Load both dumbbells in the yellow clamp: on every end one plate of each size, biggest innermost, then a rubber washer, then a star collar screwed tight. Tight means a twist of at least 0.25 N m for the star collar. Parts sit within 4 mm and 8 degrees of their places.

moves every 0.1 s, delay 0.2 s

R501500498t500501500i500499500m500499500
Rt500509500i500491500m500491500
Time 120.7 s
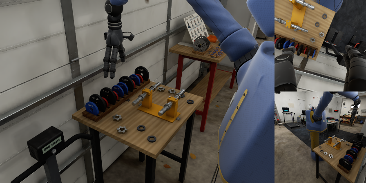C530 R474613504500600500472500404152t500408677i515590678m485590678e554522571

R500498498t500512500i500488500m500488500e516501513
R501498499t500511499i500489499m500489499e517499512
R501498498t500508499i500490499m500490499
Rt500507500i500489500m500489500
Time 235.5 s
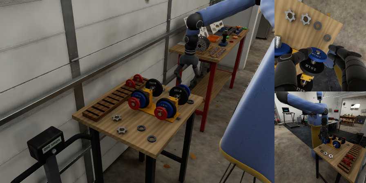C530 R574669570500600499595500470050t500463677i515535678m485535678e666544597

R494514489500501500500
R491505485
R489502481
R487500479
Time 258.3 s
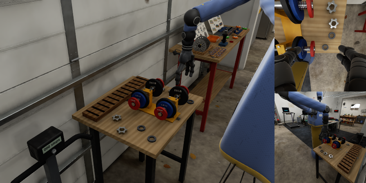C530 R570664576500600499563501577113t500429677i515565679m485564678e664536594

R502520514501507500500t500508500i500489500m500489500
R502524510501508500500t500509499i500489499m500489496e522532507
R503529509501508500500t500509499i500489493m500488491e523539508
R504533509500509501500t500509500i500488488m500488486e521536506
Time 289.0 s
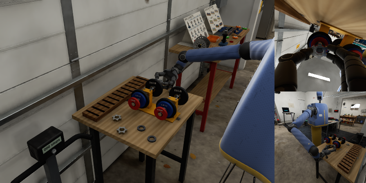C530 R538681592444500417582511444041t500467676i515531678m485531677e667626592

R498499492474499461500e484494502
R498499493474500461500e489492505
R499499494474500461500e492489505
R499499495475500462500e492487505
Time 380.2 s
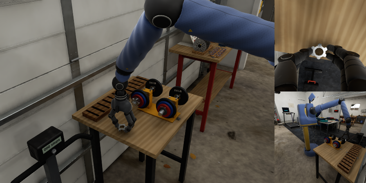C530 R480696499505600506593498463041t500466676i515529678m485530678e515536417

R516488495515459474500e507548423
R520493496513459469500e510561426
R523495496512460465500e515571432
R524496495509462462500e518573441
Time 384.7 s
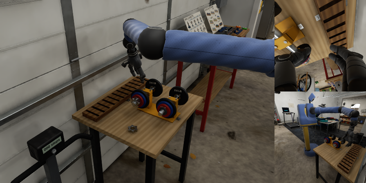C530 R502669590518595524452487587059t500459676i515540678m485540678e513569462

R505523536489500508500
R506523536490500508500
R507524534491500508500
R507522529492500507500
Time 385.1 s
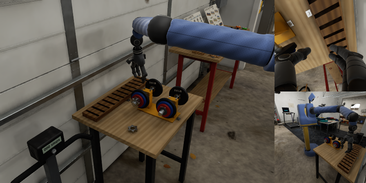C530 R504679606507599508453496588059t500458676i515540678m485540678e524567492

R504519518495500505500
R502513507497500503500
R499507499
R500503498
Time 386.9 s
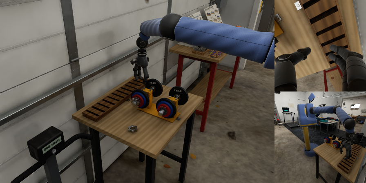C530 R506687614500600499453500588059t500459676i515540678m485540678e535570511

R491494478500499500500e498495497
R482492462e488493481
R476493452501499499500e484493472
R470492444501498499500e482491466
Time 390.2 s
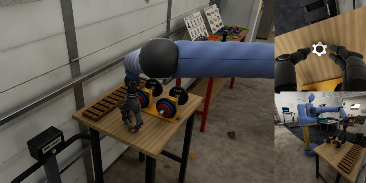C530 R492700503500600500442500581059t500458676i515540678m485540678e511568404

R500505498m500495500
Rt500505500i500494500m500494500
Rt500505500i500494500m500495500
Rt500505500i500494500m500495500
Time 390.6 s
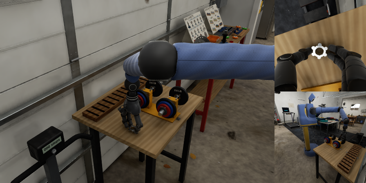C530 R492702502500600500442500582048t500464677i515534678m485534678e511568405

Rt500503499i500496499m500497499
Rt500511497i500490497m500491497
Rt500519494i500485495m500485496
Rt500522493i500483495m500484495
Rt500522493i500483495m500484496
hold
hold
R500501500
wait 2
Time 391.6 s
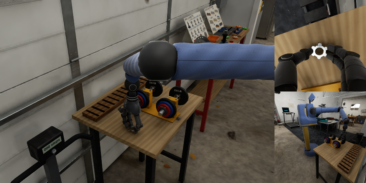C530 R492702502500600500442500582041t500467676i515530678m485530678e511568405

hold
R500495499
R500489499501499499500
R504485496506499496500
R509483493512498492500
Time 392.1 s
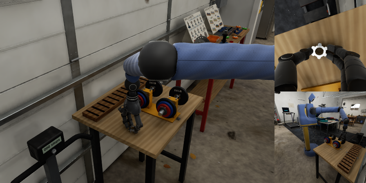C530 R492702503500600500442500582041t500467676i515530678m485530678e511568405

R512483491519497487500
R513486491523497484500
R513490491524497483500e521539442
R512492493524497482500e524542449
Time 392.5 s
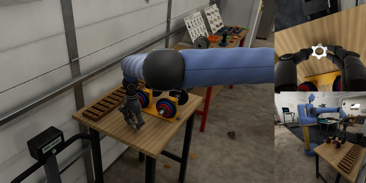C530 R496695501510598515439494579041t500467676i515530678m485530678e514571389

R512494494525497481500e525547455
R512495493525497481500
R514496492524497481500
R515495492524498481500
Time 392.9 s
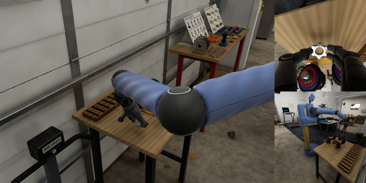C530 R503690500534580550432484572041t500467676i515530678m485530678e527593361

R516495493524498481500
R518495493524498481500
R520495493524499480500
R521494493524499480500e530556491
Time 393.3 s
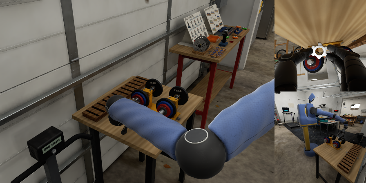C530 R509687497549549572425481564041t500467676i515530678m485530678e539615350

R522494494522499482500
R523494495519500484500
R518495500513500489500
R511498506
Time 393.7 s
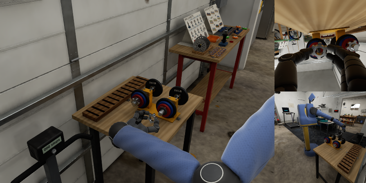C530 R517683495555515582420482557041t500467676i515530678m485530678e548631347

R505500506502500498500
R502501503
hold
hold
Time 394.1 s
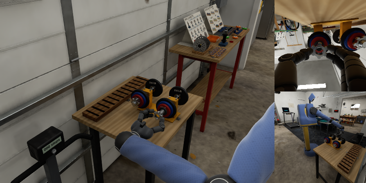C530 R523681497556500583418484555041t500467676i515530678m485530678e554641347

hold
R503501502
R506501504
R506501505
R504501505
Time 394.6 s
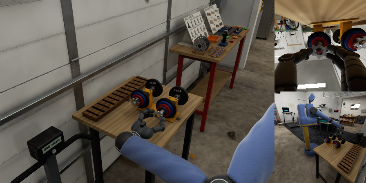C530 R524681498556500583418484555041t500467676i515530678m485530678e554642348

R503501503
hold
hold
R502501502506501509500
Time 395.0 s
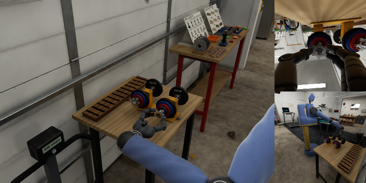C530 R525681499556500583418485555041t500467676i515530678m485530678e555643348

R502500502513501519500
R502500502520500531500e493485496
R502499501526500539500
R502499500529500544500
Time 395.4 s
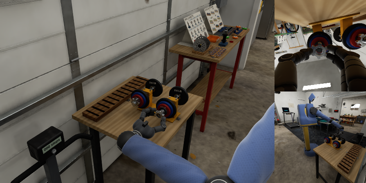C530 R525681499556500583421470554041t500467676i515530678m485530678e554641348

R502499499529500545500
R502500498529500544500
R501500498528501542500e490476498
R501500497522500534500
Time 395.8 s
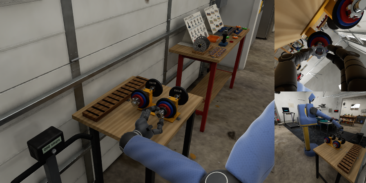C530 R525681499556500583456415530041t500467676i515530678m485530678e550633345

R500500497516500524500
R500500497509500513500
hold
hold
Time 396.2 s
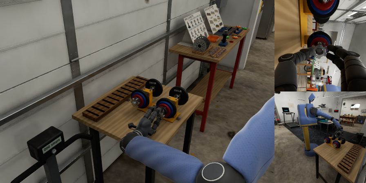C530 R526681499556500583502400499041t500467676i515530678m485530678e547625344

R500499498t500516496i500488497m500488497
R501496499t500506499i500496499m500496499
R502494501t500499500i500501500m500501500
R501491503t500499499i500503500m500503500
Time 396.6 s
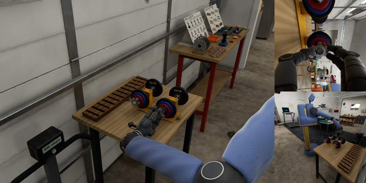C530 R526681499556500583506400496041t500466676i515530678m485530678e547625344

R493487509t500500499i500505500m500505500
R484482514t500501499i500506500m500506500
R485474514t500498499i500513500m500512500
R493469507m500511500
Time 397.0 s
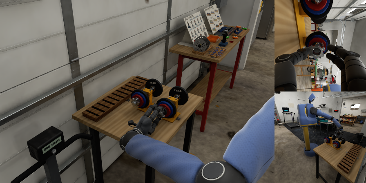C530 R524677501556501583506400497056t500454677i515533678m485533678e545624346

R506469496t500499500e503488490
R516473488t500502500e510490483
R526485482t500504500
R531499480
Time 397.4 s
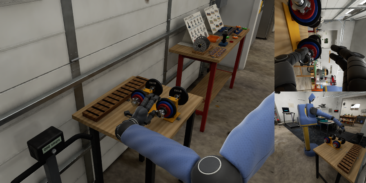C530 R522665503556501583508400496070t500451676i515544678m485543678e546619342

R526515483t500497501
R518526489
R506533496t500495501
R495534503t500493501
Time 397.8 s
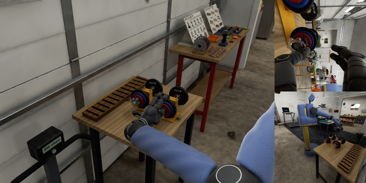C530 R532664497556501583507400496065t500457676i515544678m485544678e552620336

R483527511t500491501
R475517517t500493500
R473502518
R476488516t500499500
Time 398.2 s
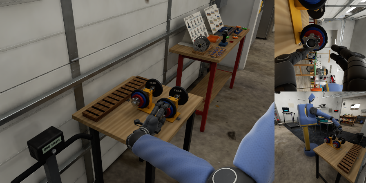C530 R530677499556500583505400496071t500451677i515544678m485544678e549626343

R484476510t500502500e489490508
R493470504t500503500
R505470496t500505500
R517475489t500506500
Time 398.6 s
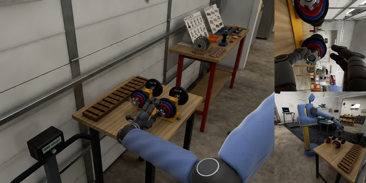C530 R522671505557500582506400496075t500447677i515544678m485544678e544622347

R527486483t500508500
R532499480t500504500
R527515482t500499500
R518527488t500497500
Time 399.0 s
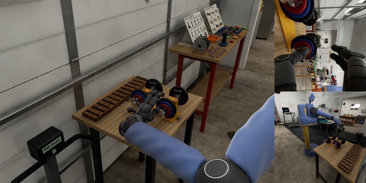C530 R527662502556501583508400495066t500456677i515544678m485544678e548620340

R506533496t500496500
R496534503t500494500
R484528511t500490501
R474519518t500490501e478504526
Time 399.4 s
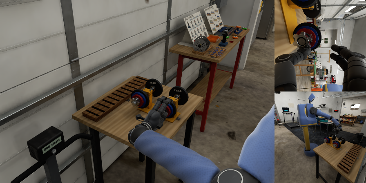C530 R535671497556500583506400496061t500461676i515544678m485544678e552624338

R472503519e478498524
R476489516e484496517
R484476510t500501500e491495508
R494470503t500503500
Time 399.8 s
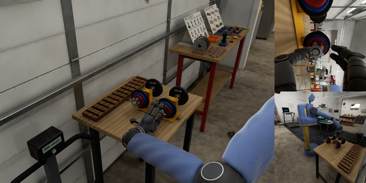C530 R525677504557500582505400496074t500448677i515544678m485544678e545625347

R506469496t500505500
R516475489t500506500
R527486483t500509500
R532499480t500504500
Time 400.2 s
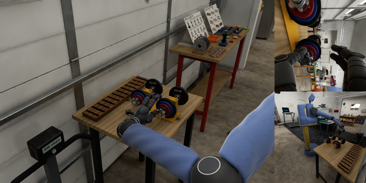C530 R523665506556501583508400495074t500447677i515544678m485544678e546622344

R527515482
R518527488t500497500
R506534496
R495534503t500494500
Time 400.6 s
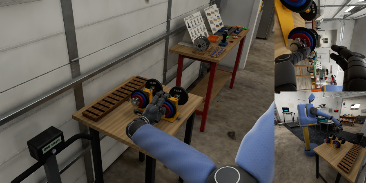C530 R535665499556500583507400496064t500457676i515544678m485544678e553623337

R483528511t500491501e484507521
R474518518t500491501
R473503519
R476489516
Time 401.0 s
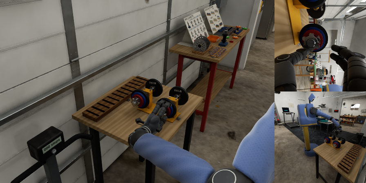C530 R532677501556500583505400496070t500451677i515544678m485544678e548627344

R485476510t500501500
R494469503t500503500
R506469496t500505500
R516474489t500507499
